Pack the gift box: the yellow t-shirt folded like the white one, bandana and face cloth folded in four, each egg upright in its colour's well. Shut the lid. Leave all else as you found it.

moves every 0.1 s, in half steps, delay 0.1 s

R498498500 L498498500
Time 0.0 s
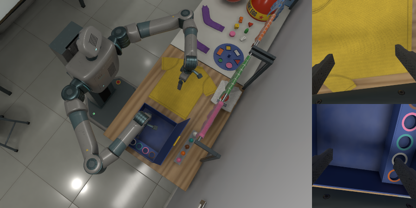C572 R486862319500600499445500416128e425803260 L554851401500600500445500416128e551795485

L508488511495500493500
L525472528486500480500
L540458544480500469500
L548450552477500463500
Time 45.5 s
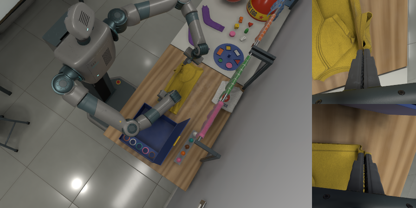C572 R513888378467592522423460550003e467816312 L560866443473595516420469552002e543778508

R509502492506500511500 L543526470507500507500e531516423
R507504493506500509500 L541532470505502507500e527520424
R507504493506500509500 L542534472505502507500e525522422
R507506493508500509500 L540540473505500505500e520528427
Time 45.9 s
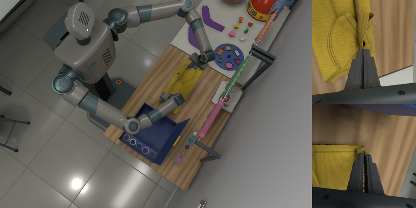C572 R515889377461588525426453548003e469816315 L567872437468593520422462551002e548781496

R507508495508500509500 L538544473505500505500e518530422
R505508495506500509500 L532546476503500506500
R503506495503500508500 L531548478503500506500
R503506495503500506500 L527548481505500503500
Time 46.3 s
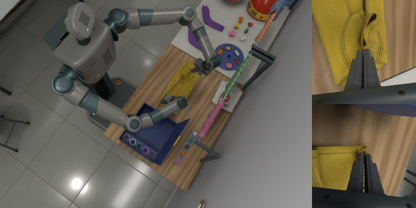C572 R516891376456585529429447546003e470817319 L574879433464591523424458550002e551786484

R503506495503500506500 L523550484505500503500
R501508496503500506500 L522550484505500503500
R501508496503500506500 L518548487503500504500
L512534490
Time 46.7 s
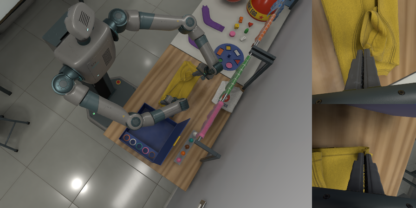C572 R517892375453583531431444545003e472817322 L579888430461589525426454548002e552792472

hold
hold
hold
hold
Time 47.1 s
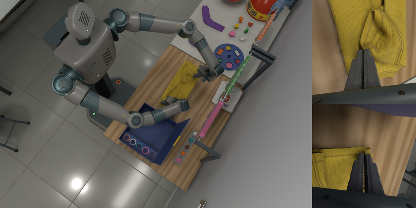C572 R518893375452582531431443545003e472817324 L580892429461588525426453548002e552796467

hold
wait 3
L502496498
L507496495
L513498492
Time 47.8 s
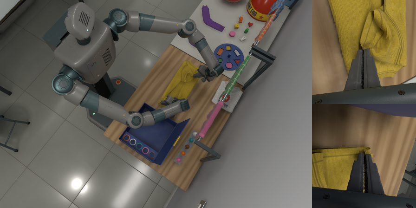C572 R518893375452582531431443545003e472817324 L580892429461589525426454548002e552796467

R496498501502500500500 L512498490
L512498490
L512496490
hold
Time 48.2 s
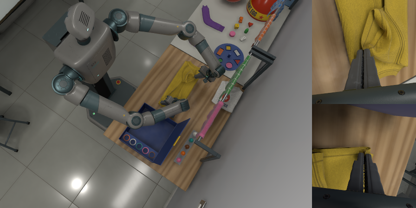C572 R518893375452582532431443545003e472817324 L583892427461588525426453548002e552796464

hold
hold
hold
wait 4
R499498496492500489510 L500498498497500496508
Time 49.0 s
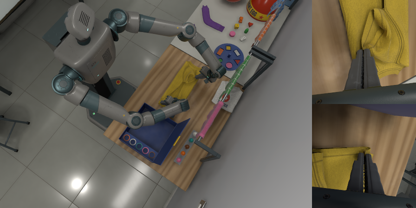C572 R518893375452582532431442545003e472817324 L584892427461589525426454548002e552797462

R503500493486500478515 L502496498494500491516
R505500493481500471500 L505496495492500487500
R507498495480500469500 L505494493491500485500
R513498492483500473500 L508496490491500485500
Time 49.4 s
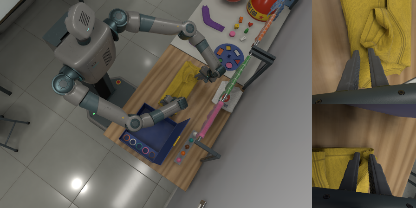C572 R519893374460588526426452548018e470817319 L585892426464591523424458549018e552796465

R520500484486502476500 L514498489492500487500
R525500481486500478500 L518498489492500487500e503492504
R527502479486500480500 L518498485492500489500
R527500479486500480500 L518496485492500489500
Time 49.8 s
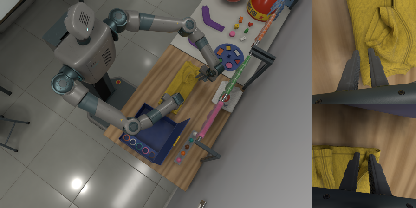C572 R522893372474595517420469552018e469815314 L588892425472594518421466551018e552794469

R527496483488500480512 L516494489492498487512
R526480497490490479500 L517480503493490485500
R523462512491480481500 L516466520493482483500
R521448527491474481500 L516454532493474481500
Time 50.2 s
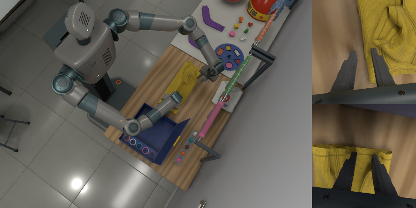C572 R527893369486598509417483553030e469812312 L591891423478597514418474552030e552792472

R520444531491472483500 L515450536493472481500
R520444531493472483500 L515450536495470481500
R519448527493472483500 L514452532495472483500
R511462518496480489500 L510464523496480489500
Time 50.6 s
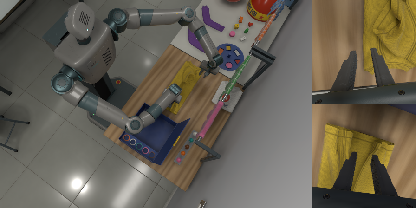C572 R530885373494600503409493541030e473806314 L594885428487599508410485541030e550787485

L502480512
hold
hold
hold
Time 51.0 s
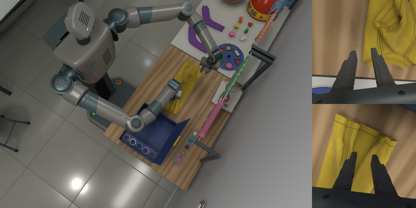C572 R533880377500600500405500531030e474803314 L596880431492600504405491531030e549784491

R498498498
R495498497 L496498499 B500501500
R495498495 L493498495 B500503500
R493498493 L493498493 B500504500
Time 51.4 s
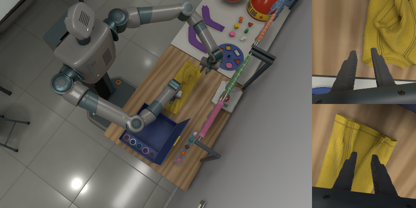C572 R533880376500600501405499531030e474803314 L596880432492600504405491531030e549784491

R492498491 L492498491 B500504500
R492498489 L492496489 B500505500
R489498486 L489496486 B500506500
R489498486 L487496484 B500507500
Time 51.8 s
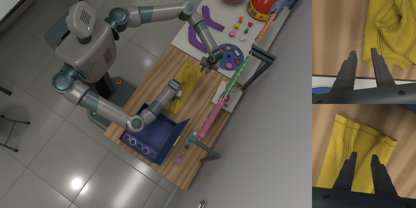C572 R533880376500600501405499531030e475803314 L596880432492600504405491531030e550784492

R487498486 L487498484e505496485 B500508500
R487498482 L485498482 B500509500
R484498480 L484496480 B500510500
R484498478 L484496480 B500511501
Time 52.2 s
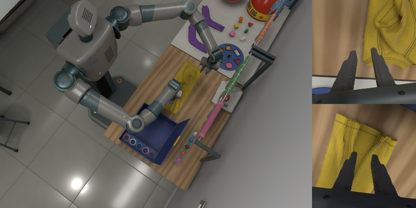C572 R533880377500600500405500531030e475803314 L596880432492600504405491531030e553784494

R482498477 L482496477 B500511501
R481498475 L482498477 B500512500
R481498473 L481498473 B500513500
R479498473 L481498471 B500514500
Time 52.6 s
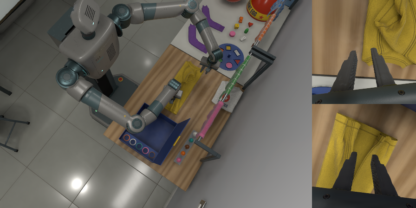C572 R533880377500600501405500531030e475803314 L596880432492600504405491531030e555784496

R481498471 L479498471 B500514500
R479498471 L476498470 B500515500
R478498467 L476496470 B500515500
R476498468 L478496469 B500516500
